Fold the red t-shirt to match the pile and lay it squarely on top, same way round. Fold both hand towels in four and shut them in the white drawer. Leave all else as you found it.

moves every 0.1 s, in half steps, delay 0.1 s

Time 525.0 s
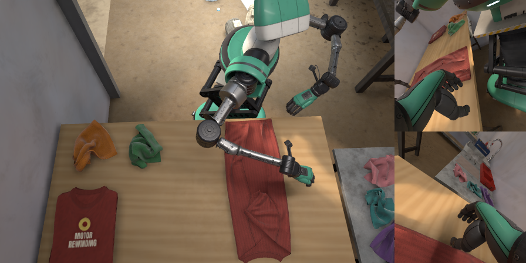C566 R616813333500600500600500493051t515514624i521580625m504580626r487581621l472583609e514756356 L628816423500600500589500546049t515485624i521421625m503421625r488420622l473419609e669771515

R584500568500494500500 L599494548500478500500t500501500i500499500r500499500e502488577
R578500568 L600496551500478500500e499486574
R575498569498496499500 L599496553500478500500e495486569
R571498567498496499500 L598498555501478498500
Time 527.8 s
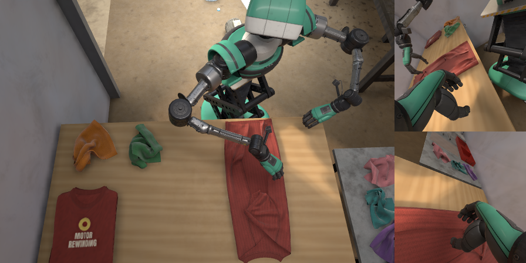C566 R572813339500600500583500444051t515514624i521580625m504580626r487581621l472583609e475756387 L636814398500600501598500519051t515486624i521420625m503420625r488419622l473418610e688768478

B498507412
L500500500 B498507414
B498506418
B498506423
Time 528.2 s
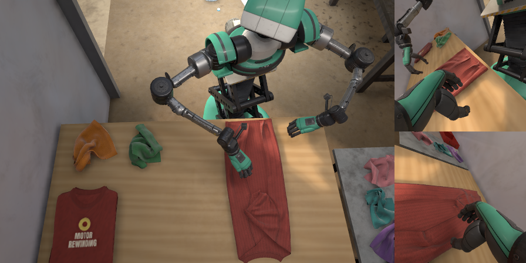C566 R540813344500600500567500426051t515514624i521580625m504580626r487581621l472583609e458756413 L616814386500600501600500495051t515486624i521420625m503420625r488419622l473418610e685768451

B498506428
B498506434
B499505441
B499504449
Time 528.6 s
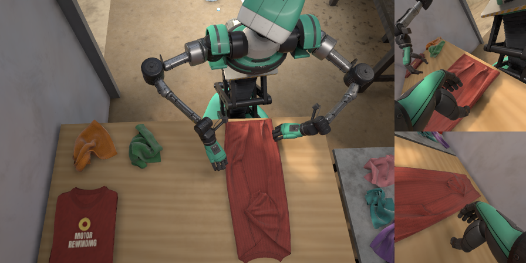C566 R517813353500600500552500415051t515514624i521580625m504580626r487581621l472583609e449756436 L599814380500600501597500476051t515486624i521420625m503420625r488419622l473418610e679768430

B499503457
B499502467
B499501476
B500501486
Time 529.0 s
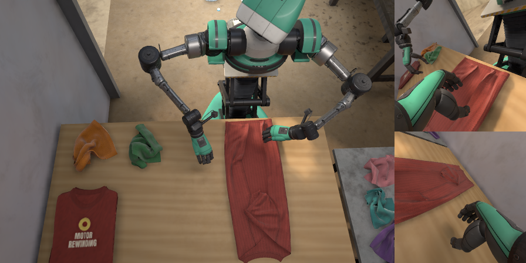C566 R504813359500600500543500410051t515514624i521580625m504580626r487581621l472583609e445756449 L589814378500600501594500466051t515486624i521420625m503420625r488419622l473418610e674768420

hold
hold
hold
hold
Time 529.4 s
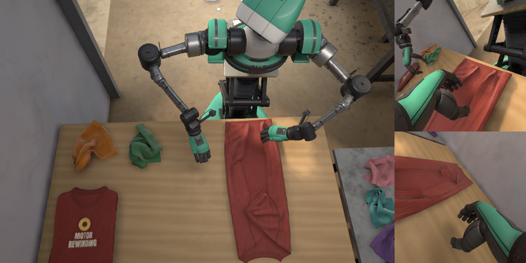C566 R504813359500600500543500410051t515514624i521580625m504580626r487581621l472583609e445756450 L589814377500600501594500466051t515486624i521420625m503420625r488419622l473418610e674768419

hold
E505499
E525496
E558490
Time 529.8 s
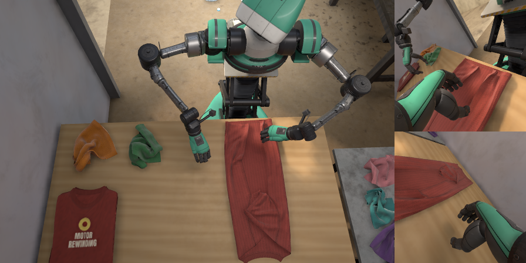C566 R504813359500600500543500410051t515514624i521580625m504580626r487581621l472583609e445756450 L589814377500600501594500466051t515486624i521420625m503420625r488419622l473418610e674768419

E593485
E619480
E627479
E616481
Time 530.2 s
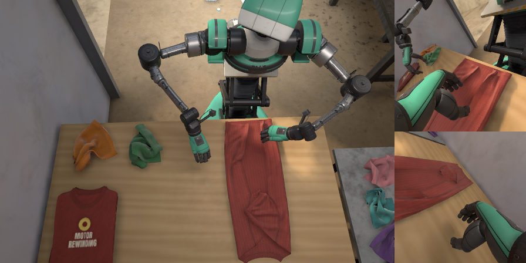C566 R504813359500600500543500410051t515514624i521580625m504580626r487581621l472583609e445756450 L589814377500600501594500466051t515486624i521420625m503420625r488419622l473418610e674768419

E587486
hold
hold
hold
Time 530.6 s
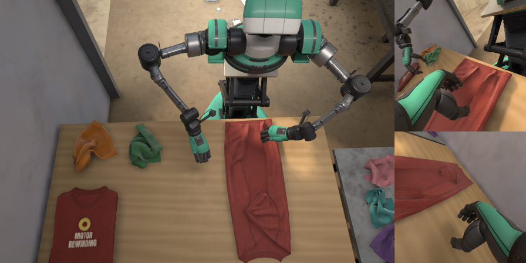C566 R504813359500600500543500410051t515514624i521580625m504580626r487581621l472583609e445756450 L589814377500600501594500466051t515486624i521420625m503420625r488419622l473418610e674768419

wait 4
L500498500
R500498500
Re498510500 Le502508498
R500496500e498518502 L500498500e504514496
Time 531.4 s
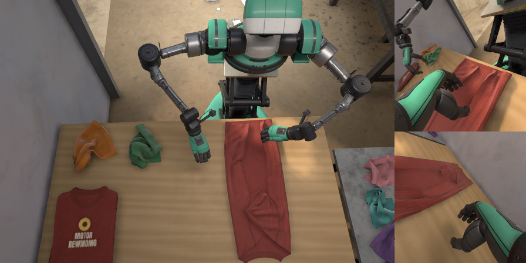C566 R504813359500600500543500410051t515514624i521580625m504580626r487581621l472583609e445756450 L589814377500600501594500466051t515486624i521420625m503420625r488419622l473418610e674768419

Re496526502 Le506522492
Re496528502 L500494500e506522492
R500498502e496534500 Le506528490
Re496536500 Le506528488
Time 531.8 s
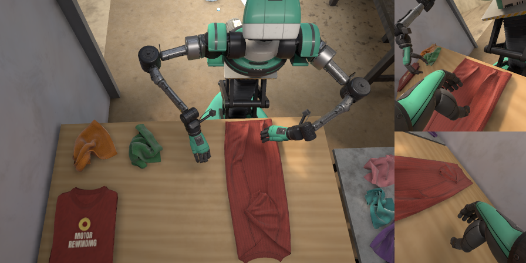C566 R504813359500600500543500410051t515514624i521580625m504580626r487581621l472583609e444762450 L589814377500600501594500466051t515486624i521420625m503420625r488419622l473418610e675773417

Re496542498 Le506532486
Re496544496 Le506534486
Re498544494 L502498500e504536484
R500498502e498546494 Le504538484
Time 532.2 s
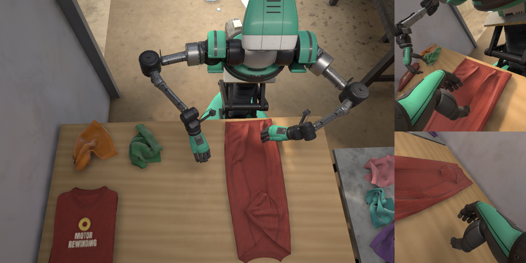C566 R504813359500600500543500410051t515514624i521580625m504580626r487581621l472583609e444770450 L589814377500600501594501466051t515486624i521420625m503420625r488419622l473418610e676780415

Re498546492 Le502536482
Re498546490 Le502536482
R500498500e498544488 L500500500e502536480
R500500500e498546486 Le500538480
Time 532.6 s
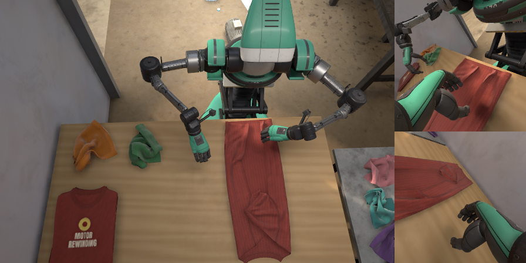C566 R504813360500600500543500410051t515514624i521580625m504580626r487581621l472583609e443779448 L589814377500600501594501466051t515486624i521420625m503420625r488419622l473418610e677787411

R500500500e500542486 L500502500500500498500e500534480
Re500536488 Le498528484
R500500502e500528490 Le500522486
R500502502e500520492 L500500502
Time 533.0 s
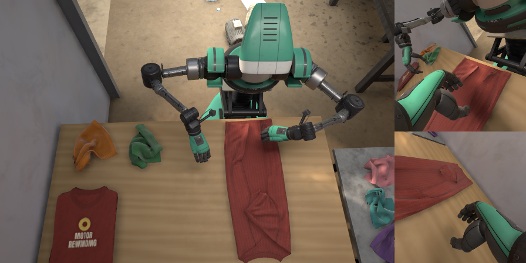C566 R504813359500600500542500409051t515514624i521580625m504580626r487581621l472583609e443787446 L589814377500600501594500466051t515486624i521420625m503420625r488419622l473418610e677793408

R500504500e500514494
Re500506496
hold
hold
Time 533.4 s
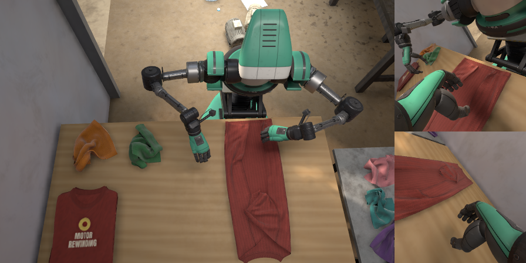C566 R504813359500600500543500410051t515514624i521580625m504580626r487581621l472583609e443789445 L589814377500600501594500466051t515486624i521420625m503420625r488419622l473418610e677794407

B501500500
R500502500 B506500500
B514500500
B522500500
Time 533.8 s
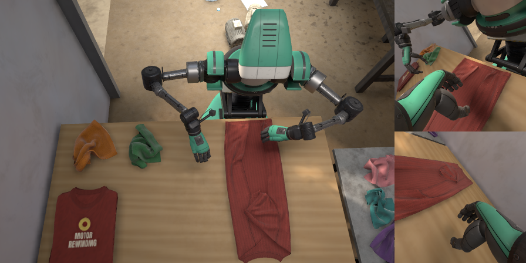C566 R504813359500600500543500410051t515514624i521580625m504580626r487581621l472583609e443789443 L589814377500600500594500466051t515486624i521420625m503420625r488419622l473418610e677794405

B528500500
B533500500
B536500500
B537500500
